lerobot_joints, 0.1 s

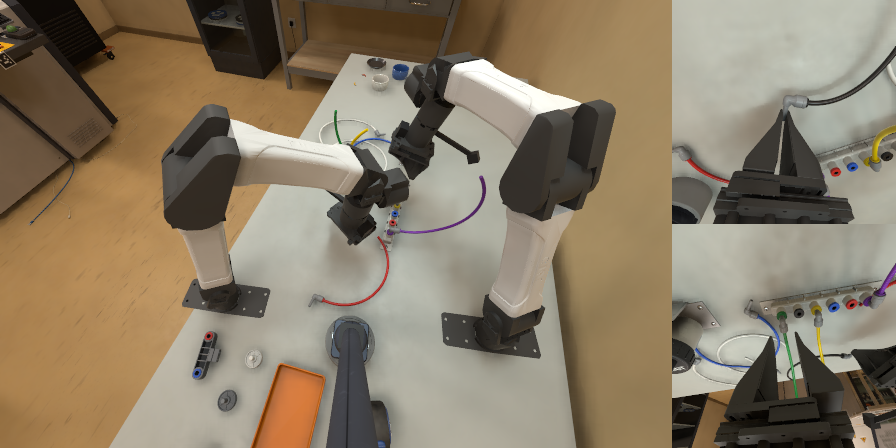R joints 26 29 70 76 76 -56, 416 -120 109, -2 26 -97, -99 12 5, 28. L joints 60 16 105 62 101 -72, 279 67 54, 15 13 -98, 74 -67 2, 5. Camera -74 12 599, 53 8 -85, 14 -99 -1
{"right_j1.pos": 26.0, "right_j2.pos": 28.8, "right_j3.pos": 69.8, "right_j4.pos": 75.6, "right_j5.pos": 76.0, "right_j6.pos": -56.2, "right_grip.pos": 38, "left_j1.pos": 60.0, "left_j2.pos": 15.8, "left_j3.pos": 104.6, "left_j4.pos": 61.7, "left_j5.pos": 101.0, "left_j6.pos": -71.7, "left_grip.pos": 7}

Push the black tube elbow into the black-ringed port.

{"right_j1.pos": 26.0, "right_j2.pos": 25.9, "right_j3.pos": 73.1, "right_j4.pos": 74.2, "right_j5.pos": 75.0, "right_j6.pos": -58.5, "right_grip.pos": 37, "left_j1.pos": 60.6, "left_j2.pos": 13.5, "left_j3.pos": 96.3, "left_j4.pos": 70.0, "left_j5.pos": 101.6, "left_j6.pos": -67.7, "left_grip.pos": 0}
